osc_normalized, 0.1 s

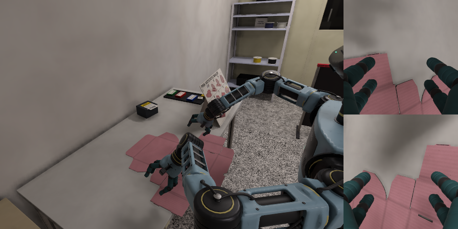R 613 -167 914, 55 -24 -80, -83 -25 -50, 83, tips 19 -50 131, 19 50 131, -19 51 131, -19 -50 131. L 573 262 910, 51 33 -80, 86 -12 50, 71, tips 19 44 131, 19 -43 131, -19 -44 131, -19 44 131. Base. Camera 201 662 1501, 51 -72 -48, -83 -56 -5

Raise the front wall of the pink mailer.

[0.006, 0.007, 0.038, 0.006, 0.016, -0.007, -0.49, 0.000, 0.000, 0.000, 0.000, 0.000, 0.000, 0.000, 0.000, 0.000, 0.000, 0.000, 0.000, 0.001, -0.012, 0.040, -0.014, 0.001, 0.000, -0.14, 0.000, -0.022, 0.000, 0.000, 0.035, 0.000, 0.000, 0.032, 0.000, 0.000, -0.031, 0.000, 0.000, 0.000, 0.000]
